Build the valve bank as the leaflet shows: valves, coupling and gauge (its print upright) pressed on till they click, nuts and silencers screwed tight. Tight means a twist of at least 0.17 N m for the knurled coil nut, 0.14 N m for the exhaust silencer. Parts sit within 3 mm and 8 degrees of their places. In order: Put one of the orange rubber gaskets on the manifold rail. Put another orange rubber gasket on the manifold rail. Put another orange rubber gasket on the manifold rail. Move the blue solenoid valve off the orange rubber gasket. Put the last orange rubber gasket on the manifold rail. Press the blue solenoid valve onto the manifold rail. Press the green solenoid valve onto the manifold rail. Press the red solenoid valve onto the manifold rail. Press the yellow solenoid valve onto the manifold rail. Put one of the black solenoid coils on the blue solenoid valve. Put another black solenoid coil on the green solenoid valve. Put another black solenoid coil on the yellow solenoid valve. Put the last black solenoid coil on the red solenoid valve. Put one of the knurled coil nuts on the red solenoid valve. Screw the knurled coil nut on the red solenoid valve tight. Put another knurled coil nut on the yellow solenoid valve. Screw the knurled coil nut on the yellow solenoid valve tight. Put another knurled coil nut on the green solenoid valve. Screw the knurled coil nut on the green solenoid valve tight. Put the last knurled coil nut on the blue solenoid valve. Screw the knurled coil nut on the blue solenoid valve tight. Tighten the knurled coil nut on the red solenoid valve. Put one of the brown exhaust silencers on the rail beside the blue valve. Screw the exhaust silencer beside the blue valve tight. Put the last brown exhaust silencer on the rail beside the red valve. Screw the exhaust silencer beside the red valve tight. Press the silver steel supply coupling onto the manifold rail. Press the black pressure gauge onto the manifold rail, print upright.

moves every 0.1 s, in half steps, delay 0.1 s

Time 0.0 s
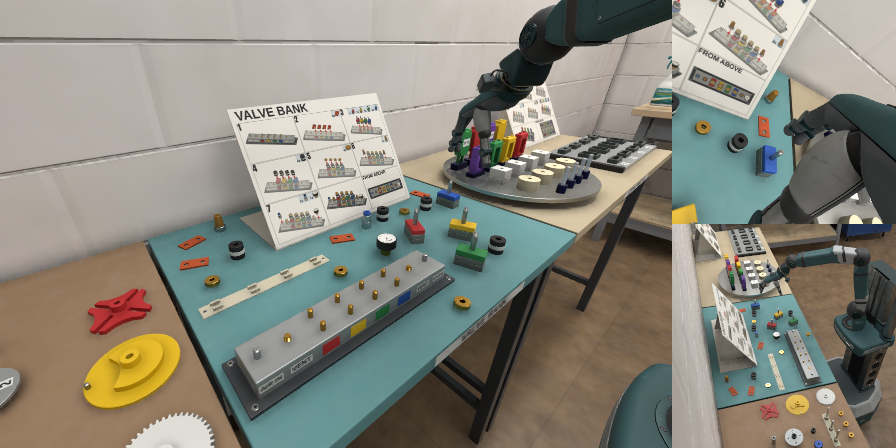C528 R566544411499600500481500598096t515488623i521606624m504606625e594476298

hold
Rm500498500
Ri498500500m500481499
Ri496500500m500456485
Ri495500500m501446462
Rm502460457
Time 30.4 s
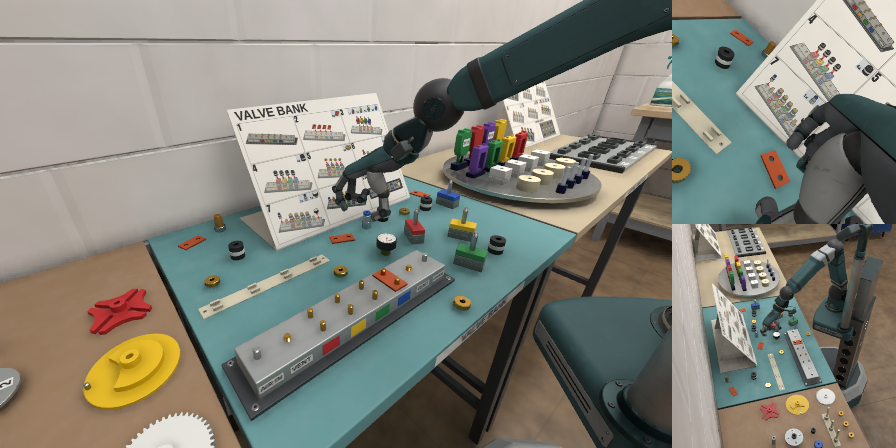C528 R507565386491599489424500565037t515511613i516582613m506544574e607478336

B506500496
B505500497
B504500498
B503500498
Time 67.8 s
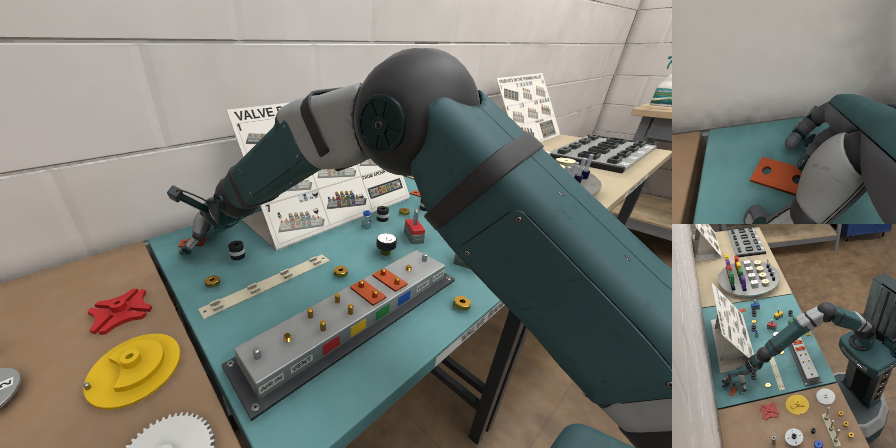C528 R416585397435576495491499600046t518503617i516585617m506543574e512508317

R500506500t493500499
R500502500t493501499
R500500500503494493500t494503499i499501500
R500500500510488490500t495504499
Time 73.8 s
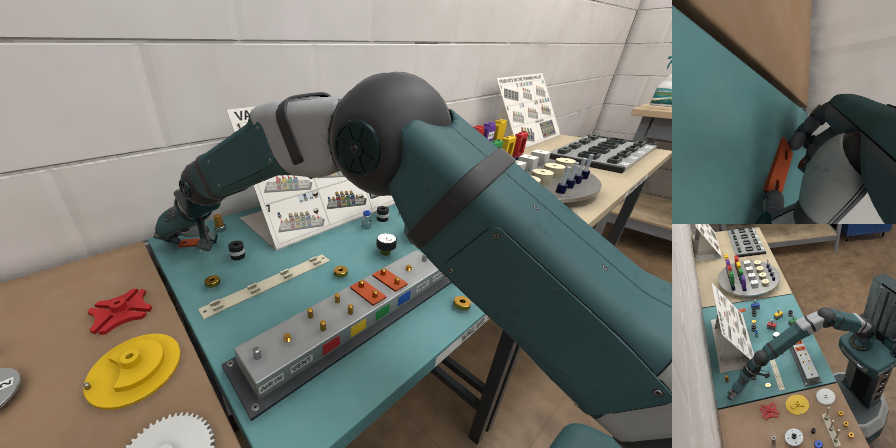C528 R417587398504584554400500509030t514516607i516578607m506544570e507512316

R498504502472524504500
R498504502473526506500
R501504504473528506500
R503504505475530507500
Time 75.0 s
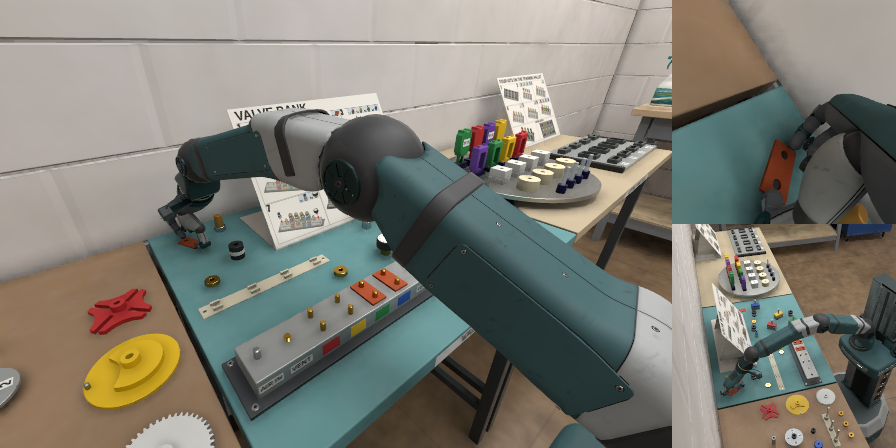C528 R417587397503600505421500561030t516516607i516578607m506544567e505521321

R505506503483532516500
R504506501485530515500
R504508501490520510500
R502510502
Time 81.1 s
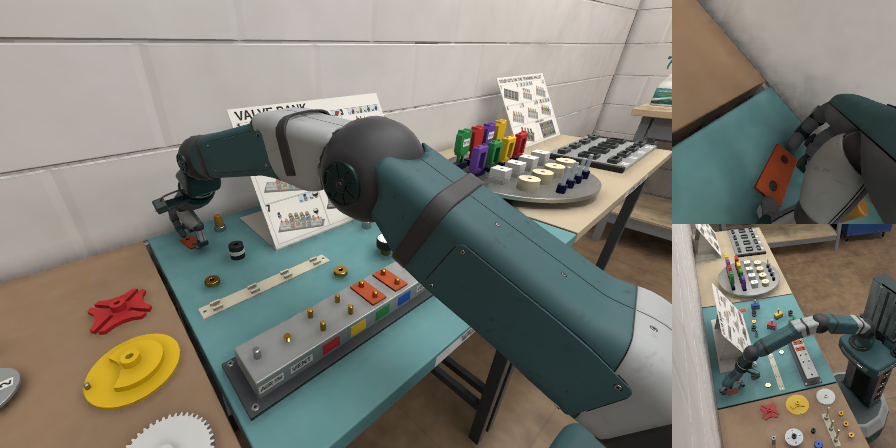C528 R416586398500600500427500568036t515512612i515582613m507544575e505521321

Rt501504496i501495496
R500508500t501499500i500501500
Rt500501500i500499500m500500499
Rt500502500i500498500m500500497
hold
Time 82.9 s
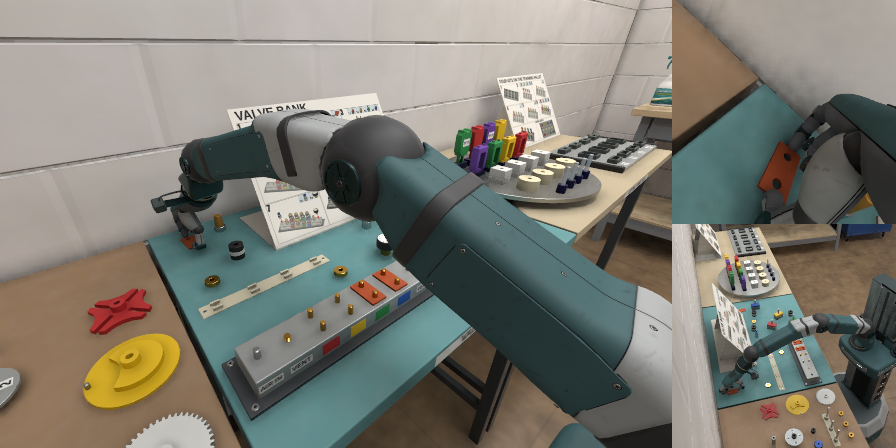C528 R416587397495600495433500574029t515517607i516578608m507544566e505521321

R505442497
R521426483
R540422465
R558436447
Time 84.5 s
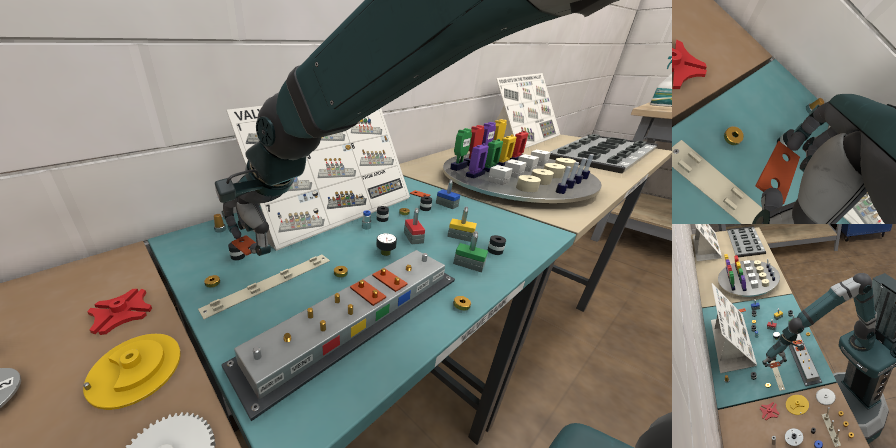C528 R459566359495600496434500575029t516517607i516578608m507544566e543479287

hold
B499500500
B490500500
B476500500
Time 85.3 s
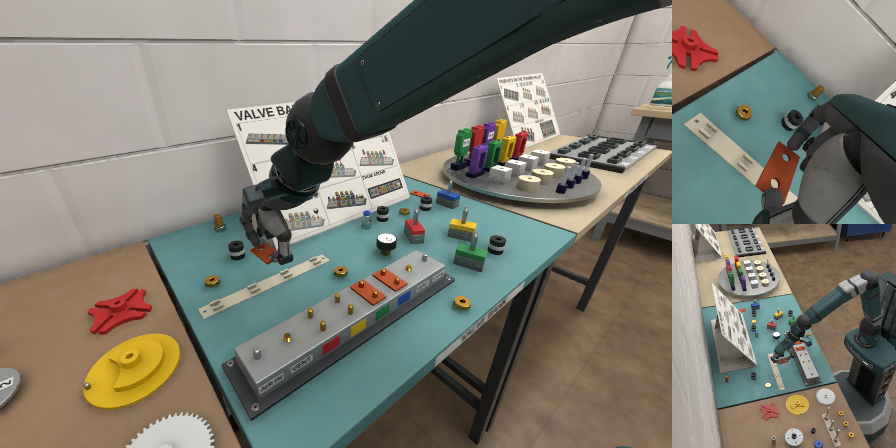C528 R471566351495600495434500575029t516517607i516578608m507544566e555479278

hold
hold
hold
hold
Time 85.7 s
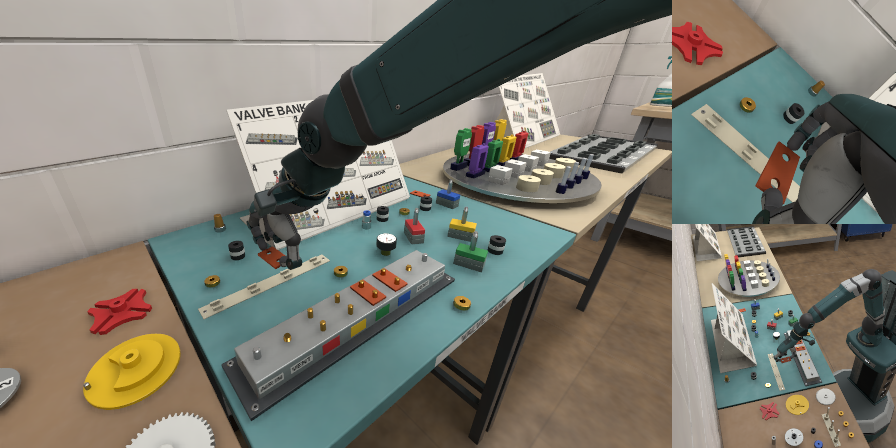C528 R472566351495600495434500575029t516517607i516578608m507544566e555479278

hold
R522494487500502500500
R550488473
R573490460500504500500
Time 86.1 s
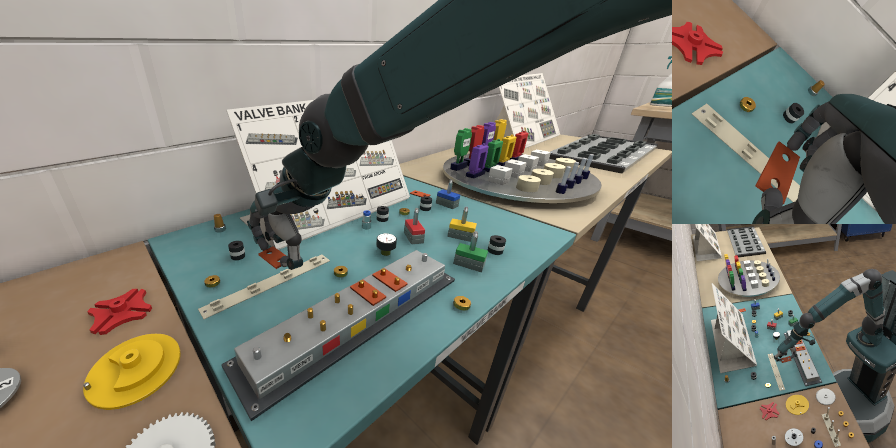C528 R474566349495600495435500576029t516517607i516578608m507544566e559477274

R584500454500506500500
R588512451500508500500
R582518454500506498500
R561522467500504498500
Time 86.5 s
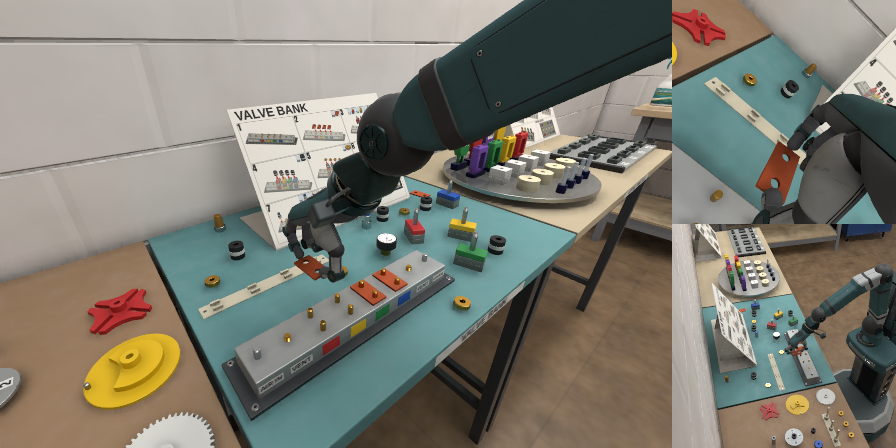C528 R489566341494600496437499578029t516517607i516578608m507544566e569475265

R535524480
R517520492498502498500
R506514499
hold
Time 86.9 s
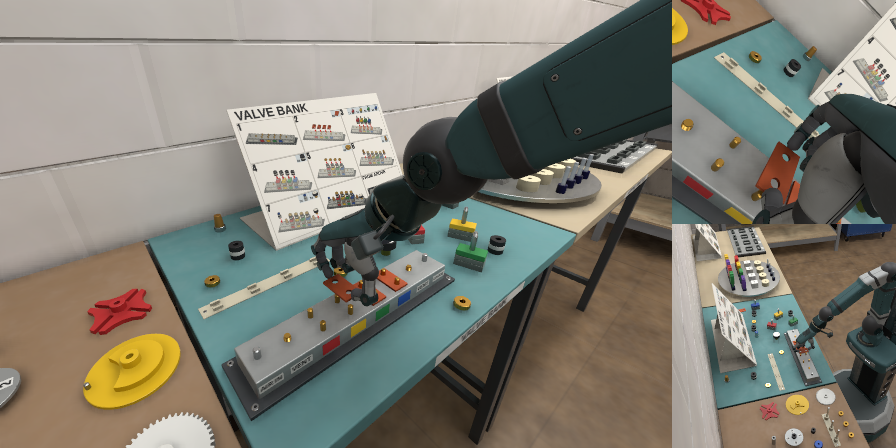C528 R498570336495600496439500579029t516517607i516578608m507544566e573475260

hold
hold
R502510500
R502520500
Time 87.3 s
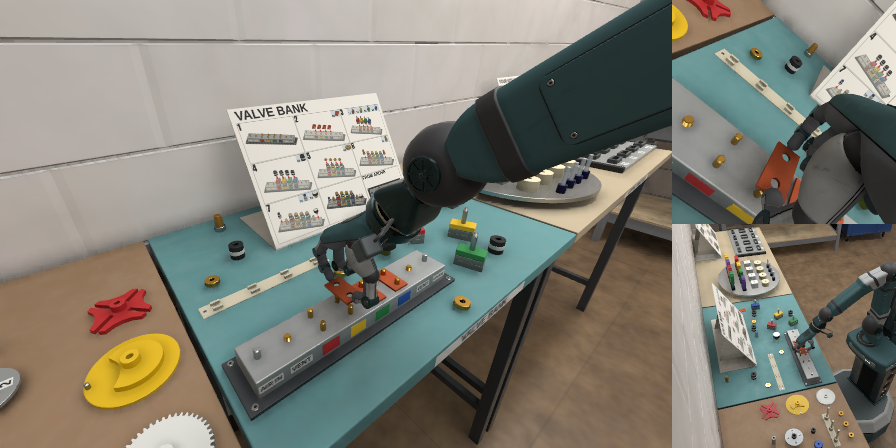C528 R498571336495600496439501579029t516517607i516578608m507544566e573475261

R502522500t498503499
R500518500
R500516500
R500514500
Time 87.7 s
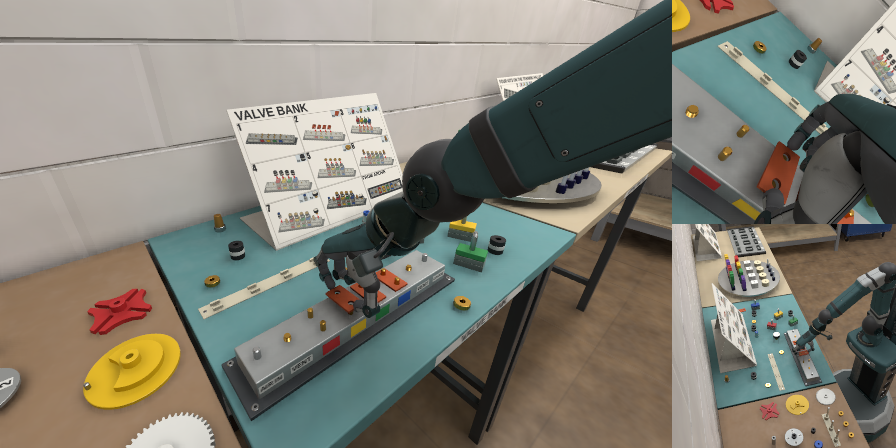C528 R498575336495600496439500579029t515517607i516578608m507544566e571475262

R500516502
R500518502
R500518502
Rt500502500i500496499
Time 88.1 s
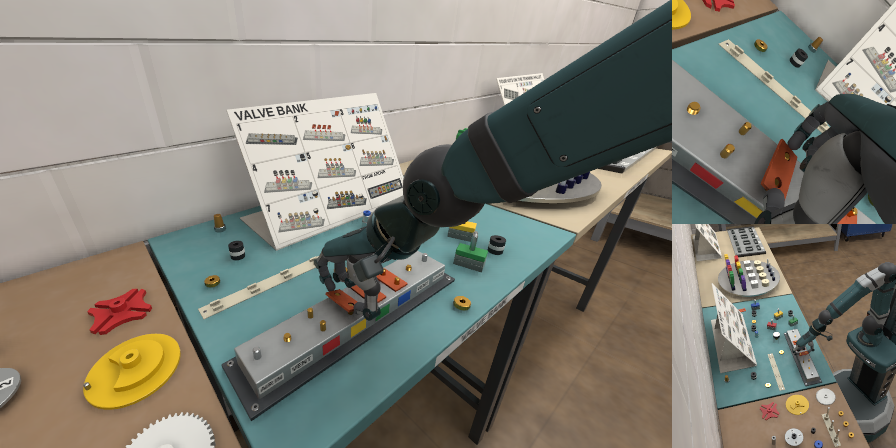C528 R498576335495600495439501579029t515517607i516578608m507544566e571475263

hold
R500500500
Ri500497499
Rt500501500i500499500
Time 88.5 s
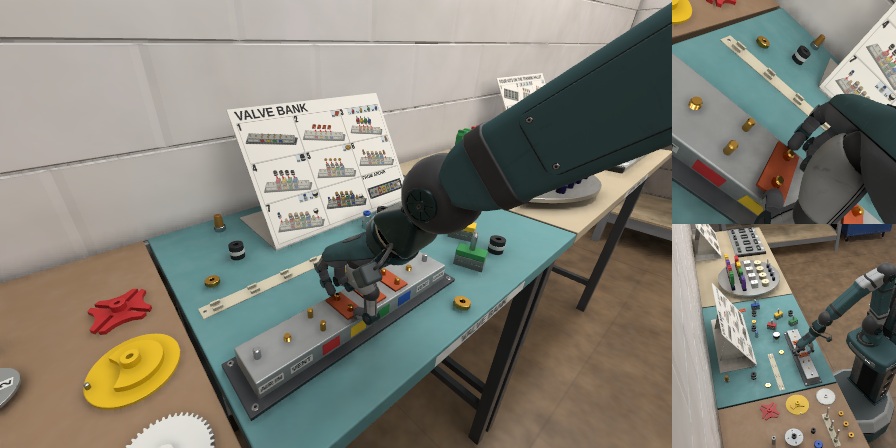C528 R498578336495600496439501579029t515517607i516578608m507544566e570475264

R500498500t500499500i500501500
R500496500t499497502i499503504
R500492500t499495504i500505507
R500490500t500495505i500503505m500500504
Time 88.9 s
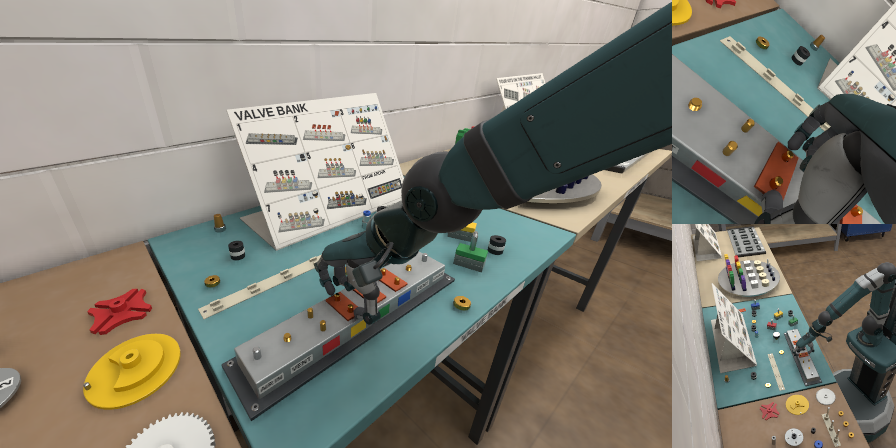C528 R498577336495600496439501579034t515514609i515581612m507544566e571475263

R500486502t500497503m500500506
R500478502m500500506
R500468500m500500504
R500464500i499500499
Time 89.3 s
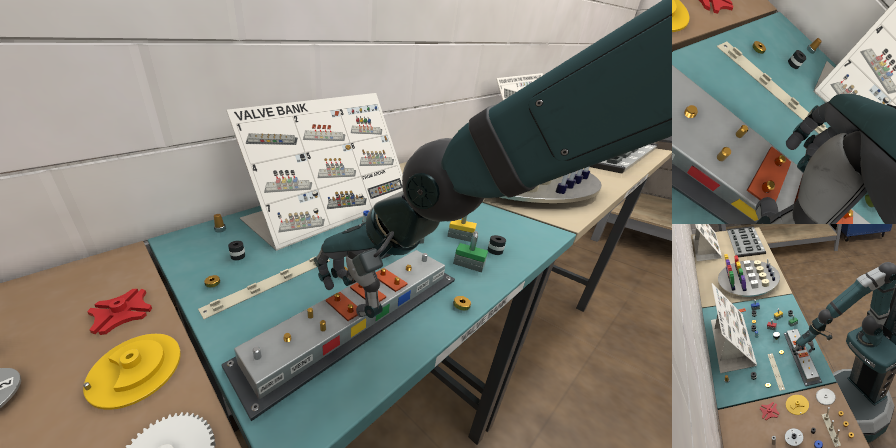C528 R498573336495600496439500580037t515511612i516582614m507543573e572475261

R500466500
R500476500m500500501
R500490500
hold
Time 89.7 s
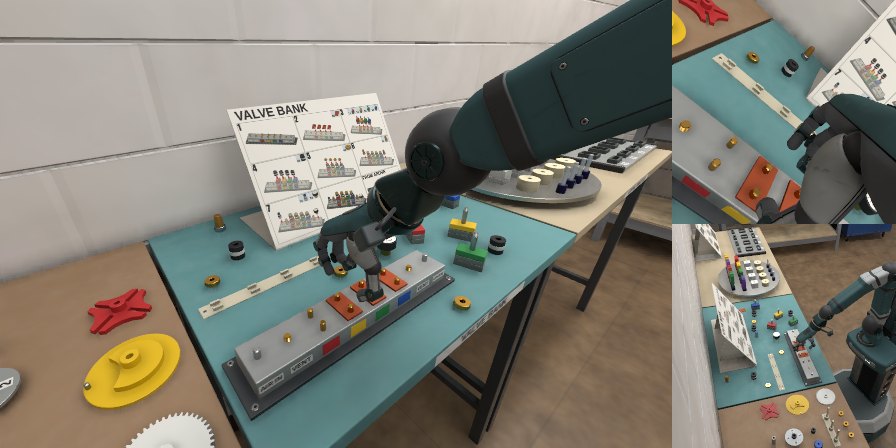C528 R498568336495600496439500579037t515511612i515582613m507543574e574475259

hold
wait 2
Rt501498503i501503504m499500504
Rt502492509i502511510m499505523
Rt501485511i503518511m498528544
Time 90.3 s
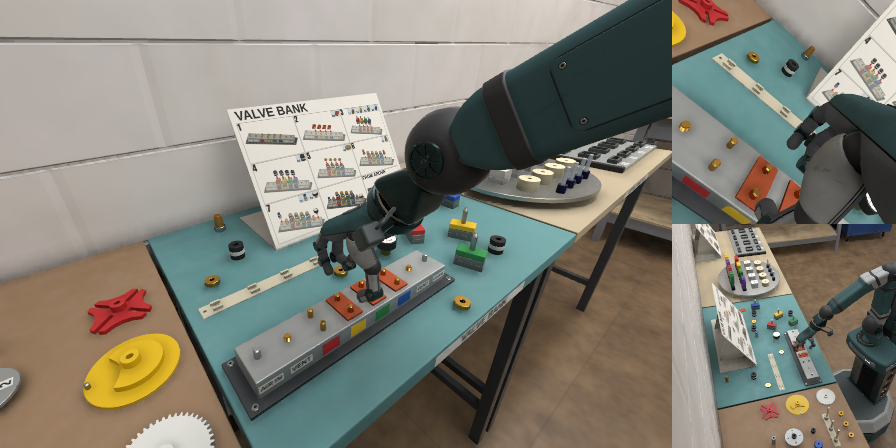C528 R498568336495600496439501579043t516508616i515588619m507543583e574475259

Rt501482507i505517506m497552543
Rt499486502i505508502m498550525
Rt500493500i503504499m501530506
Rt499497500m501517500
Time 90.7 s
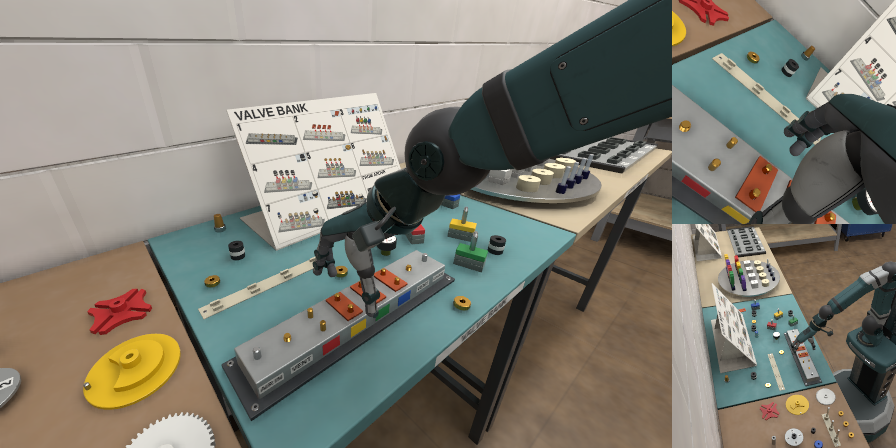C528 R498568336495600496439501579096t516489623i521603625m503597626e574475259

hold
hold
R515484515500506500500
R534468534500514500500
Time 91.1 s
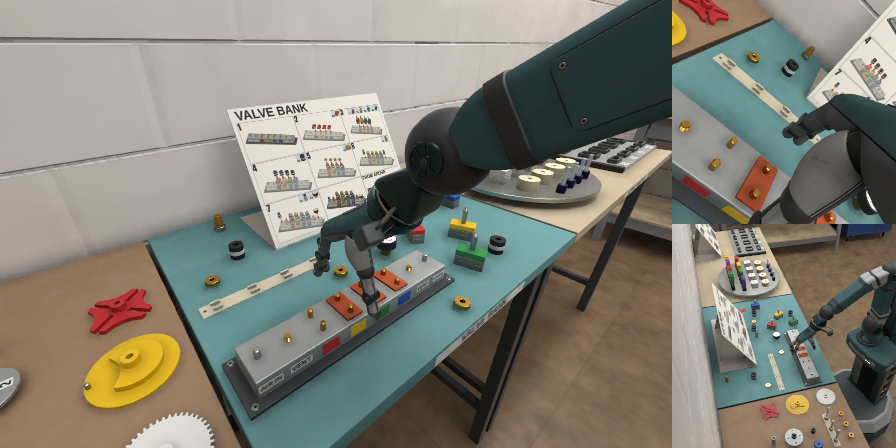C528 R498568336495600495439501580096t515488623i521602625m504606625e574475259

R557468556500522500500
R572480571500526500500
R582492579500528500500
R588496578502530500500
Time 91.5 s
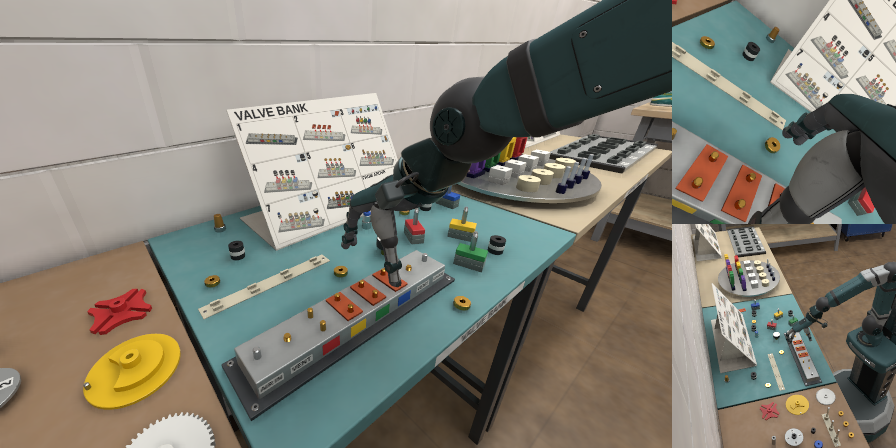C528 R512562349494600496455501589096t515488623i521602625m504606625e574475258

R595500572502530500500
R600500567502530500500
R603500562500530498500
R608500557500528498500
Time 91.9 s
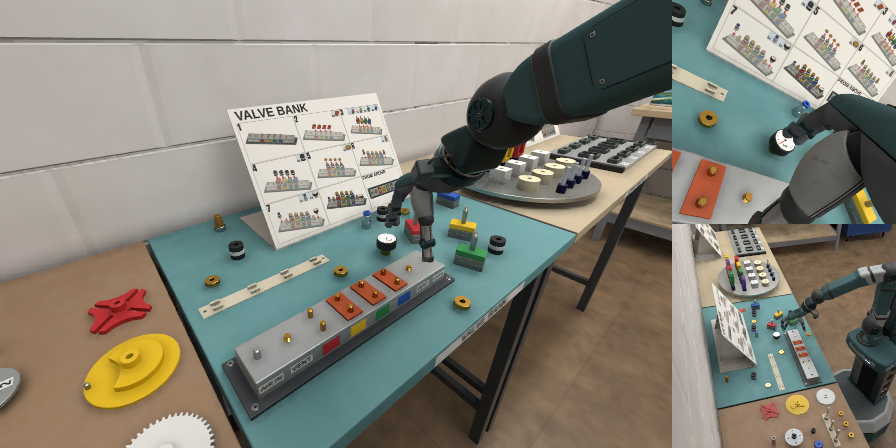C528 R527562361493600498472500596096t515488623i521602625m504606625e573475260

R611500550502528498500
R613500544502528500500
R616500539502530500500
R618500535502528498500
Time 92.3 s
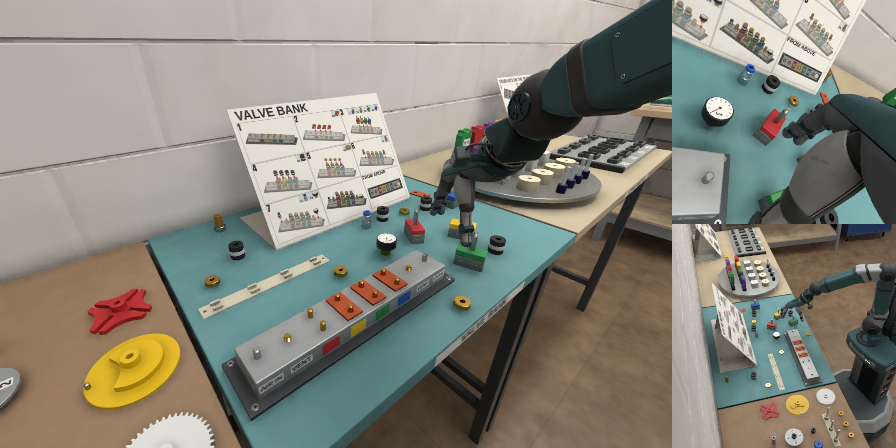C528 R551562371493600499495501600096t515488623i521602625m504606625e572475263

R618500527500528498500
R619500520500528498500
R621500514502528500500
R622500509502528498500
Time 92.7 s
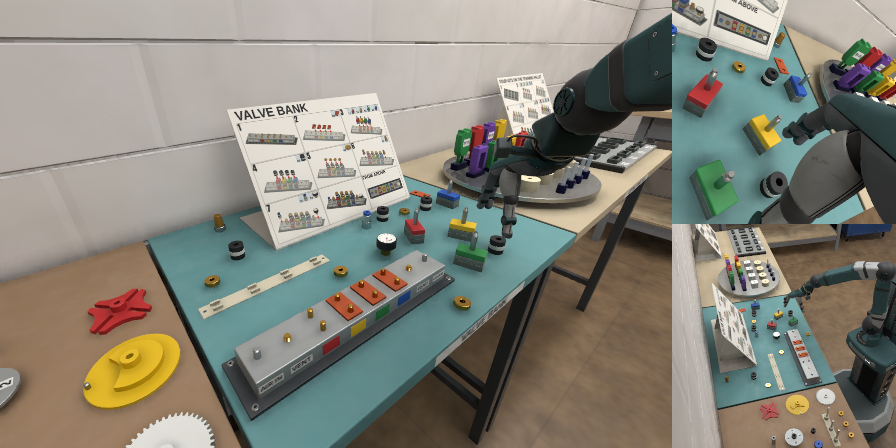C528 R573562376493600500514501599096t515488623i521602625m504606625e573475265

R621500501500528498500
R616500498500526498500
R603500493502524498500
R582500491502518498500
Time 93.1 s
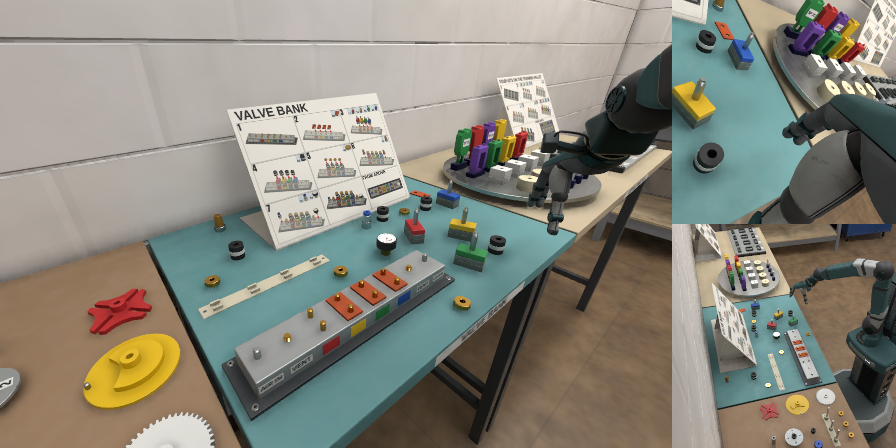C528 R593562376493600502530501595096t515488623i521602625m504606625e574475267

R552500493500512498500
hold
hold
hold
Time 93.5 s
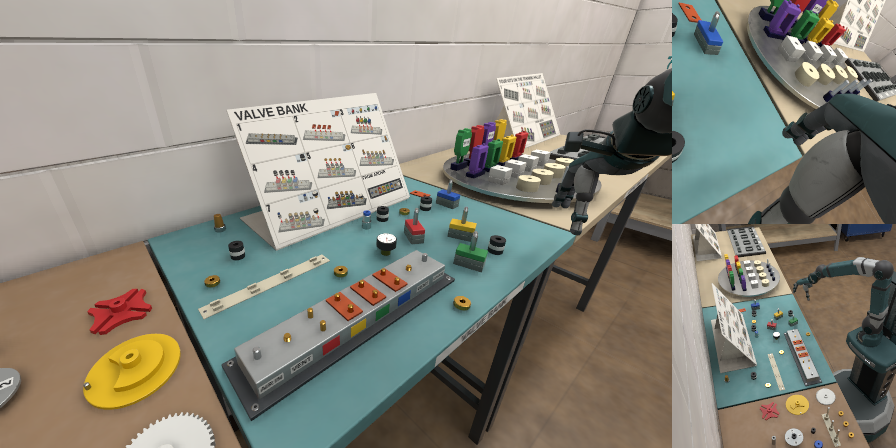C528 R601562375493600502537500593096t515488623i521602625m504606625e574476268

hold
hold
R502500500500500500500 B500500502
B500500508
R500500500 B500500517
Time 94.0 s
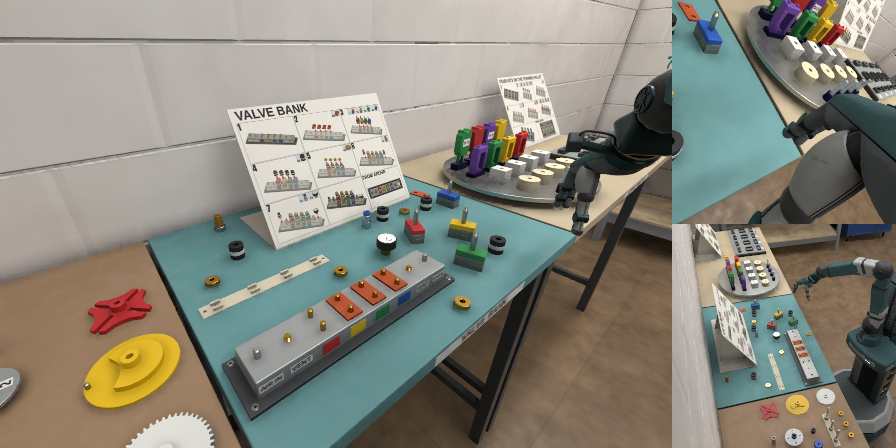C528 R601562375494600502536500593096t515488623i521602625m504606625e574476267

B500500526
R498500500 B500500535
B500500543
B500500552
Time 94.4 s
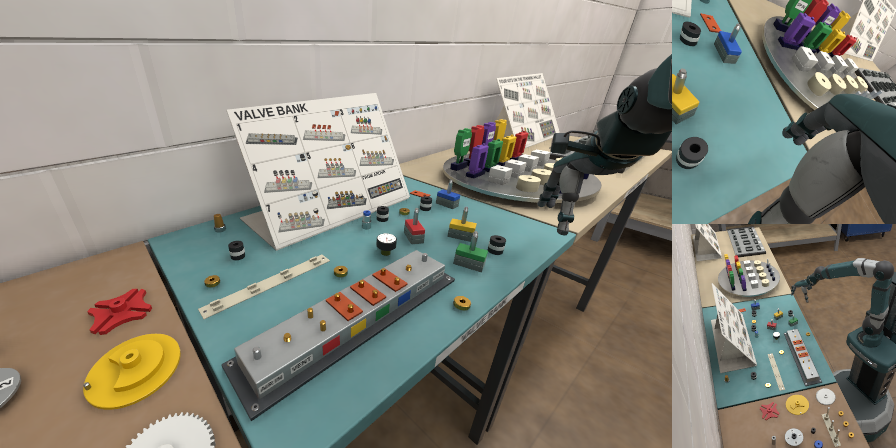C528 R591562376493600502529500596096t515488623i521602625m504606625e573476266

B500500558
R498500498 B500500565
B500500571
B500500576
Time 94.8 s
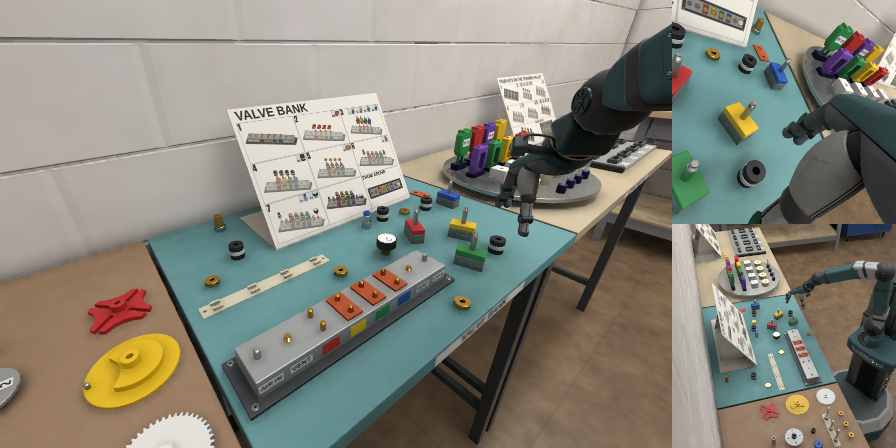C528 R573562376493600501515500599096t515488623i521602625m504606625e571476265

B500500580
B500500584
B500500586
B500500587
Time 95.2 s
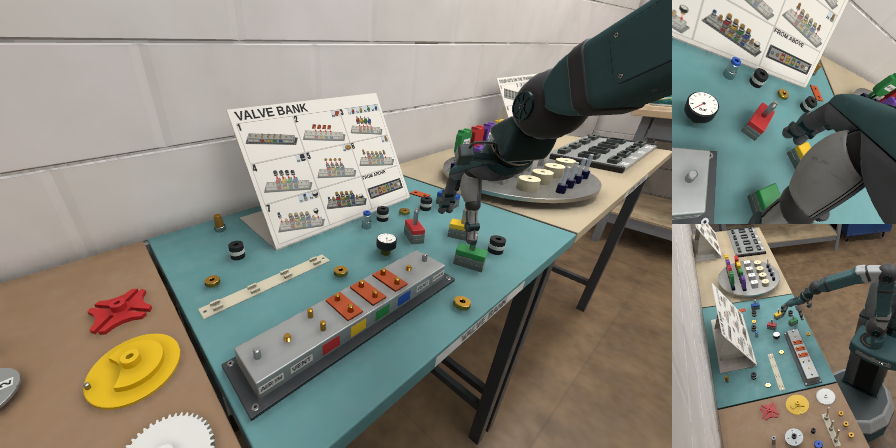C528 R542562368493600499489500599096t515488623i521602625m504606625e568476260

B500500588
B500500588
B500500586
B500500583
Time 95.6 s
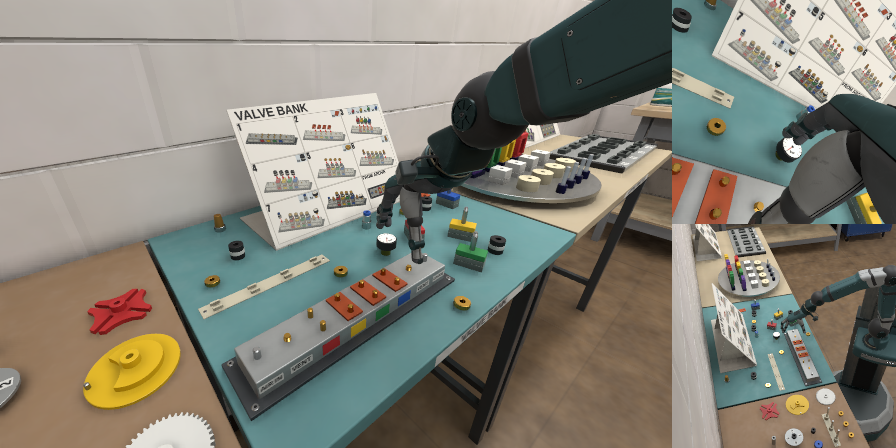C528 R514562354494600497465500594096t515488623i521602625m504606625e567476256

B500500580
B500500575
B500500571
B500500564
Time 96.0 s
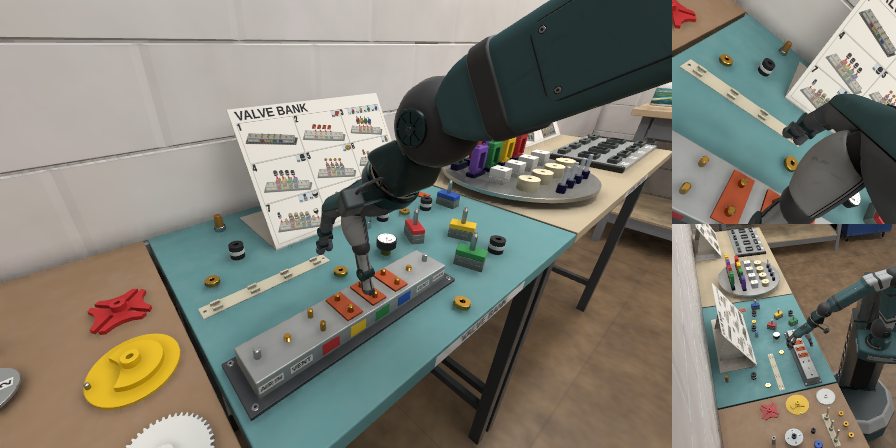C528 R496562338494600496447500585096t515488623i521602625m504606625e567476253

B500500558
B500500551
R500500500 B500500543
B500500534
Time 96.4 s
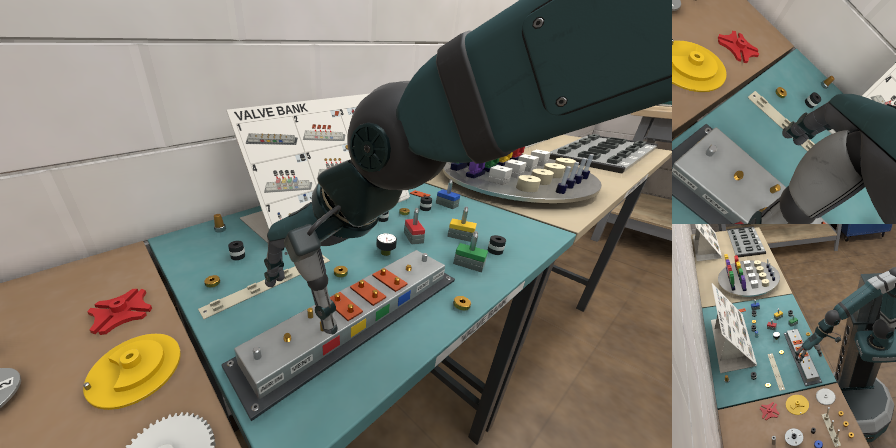C528 R481562320495600495432500573096t515488623i521602625m504606625e567476249

R500500502 B500500525
B500500517
R500500502
B496500502
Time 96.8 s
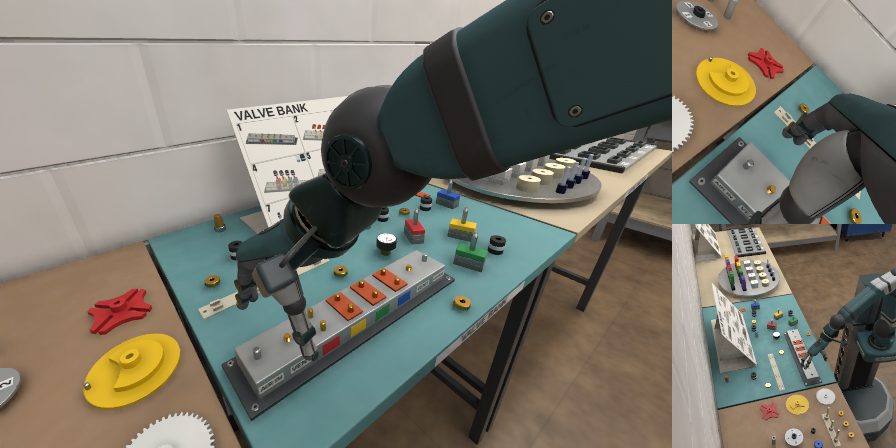C528 R477562314496600495427500569096t515488623i521602625m504606625e567476248

B488500499
B478500499
B468500499
B459500499
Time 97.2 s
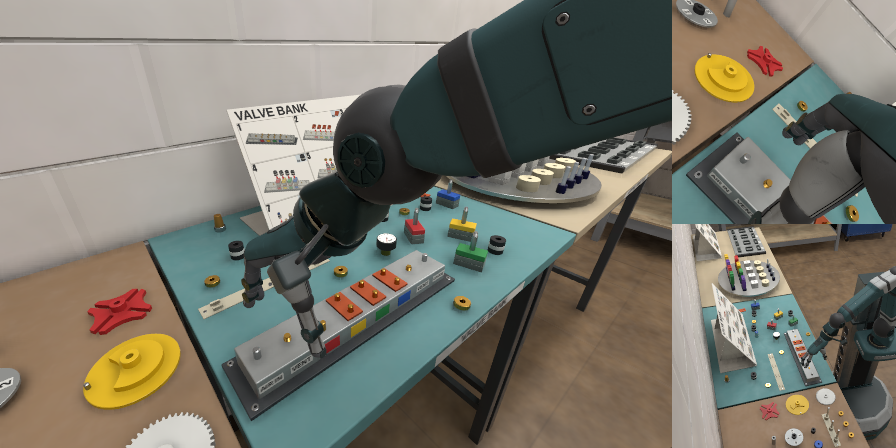C528 R482562317496600495427500569096t515488623i521602625m504606625e574476253

B451500499
B444500499
B438500499
B433500499
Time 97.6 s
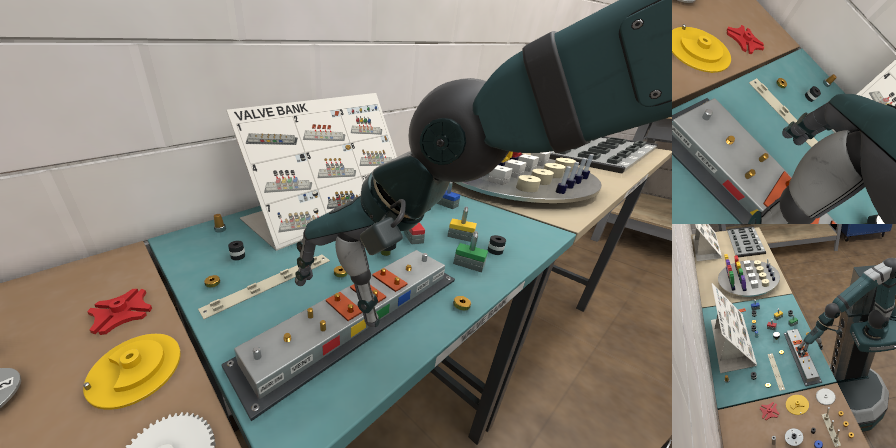C528 R500562328496600495428500569096t515488623i521602625m504606625e592476265

B429500499
B427500499
B426500498
B427500498
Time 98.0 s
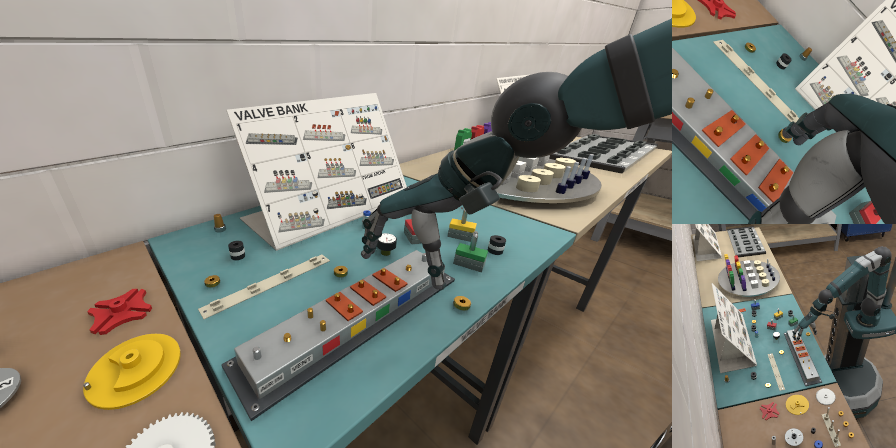C528 R524562344496600495428500569096t515488623i521602625m504606625e617476281

B429500499
B432500499
B437500499
B443500499
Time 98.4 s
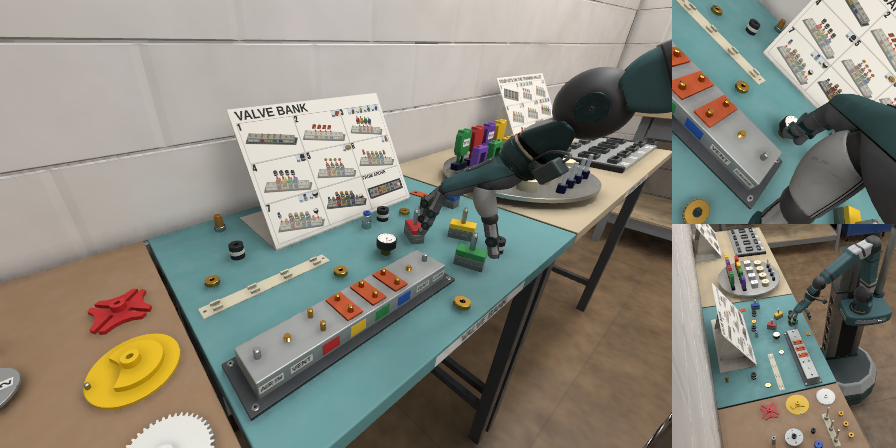C528 R546562358496600495428500569096t515488623i521602625m504606625e635476292

B450500499
B458500499
B466500500
B476500500
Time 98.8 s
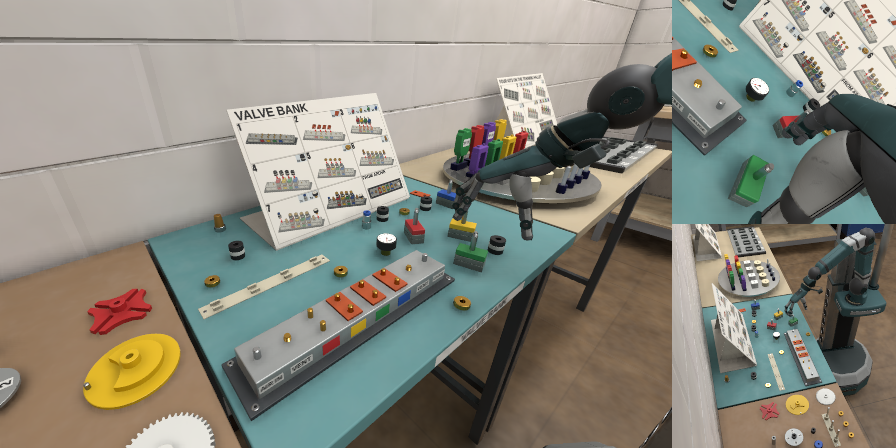C528 R564562370496600495428500570096t515488623i521602625m504606625e653476304

B486500500
hold
hold
hold
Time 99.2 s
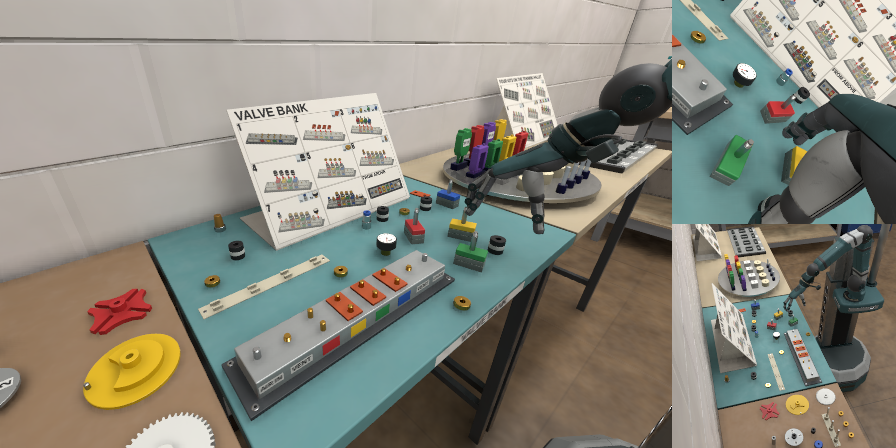C528 R570562373496600495428500570096t515488623i521602625m504606625e659476307

hold
hold
R496492527502502498500t500514501i500493500m500491500
R491488557504502497500t500516501i500490500m500488500
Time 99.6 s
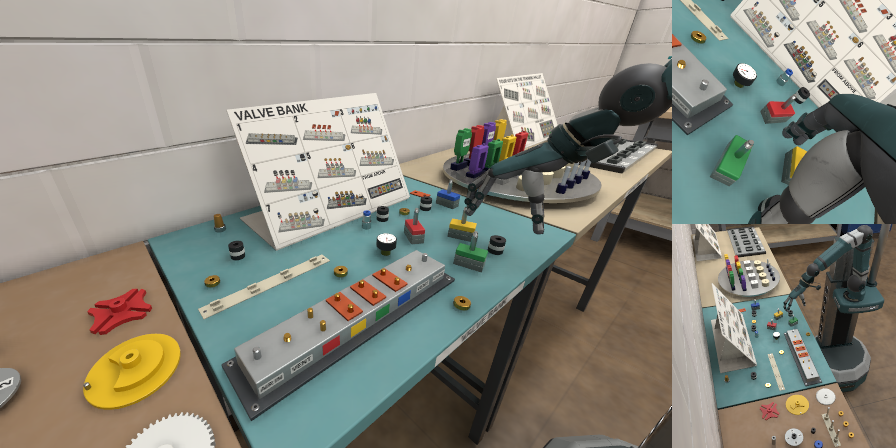C528 R570562373496600495428500570096t515488623i521602625m504606625e659476307

R487490584505504497500t500514501i500490500m500488500
R486496599505504495500t500504500i500491500m500488500
R488500607507504494500t500505500i500496500m500495500
R490504610507504494500i500497500m500495500
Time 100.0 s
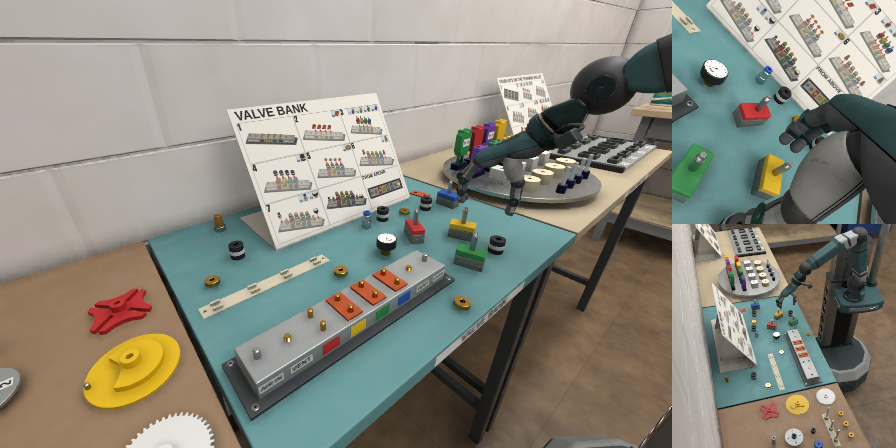C528 R567560391499600498430501571070t515504625i521588626m504589625e649478318

R499504611507504496500i500497500m500497500
R505504611507504494500t500503500i500499500m500498500
R513504612507504494500t500501500i500498500m500499500
R517504611507504494500t500503500i501500500m500498500
